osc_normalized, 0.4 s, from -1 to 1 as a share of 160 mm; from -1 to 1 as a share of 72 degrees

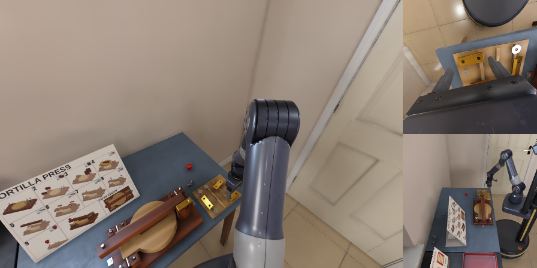R 420 -139 859, 0 1 -100, -47 88 1, 84. Base. Camera 25 132 1566, 76 -20 -61, -25 -97 0

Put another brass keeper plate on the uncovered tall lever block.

[-0.011, 0.008, -0.162, 0.092, 0.031, 0.000, -0.53, 0.000, 0.000, 0.000]
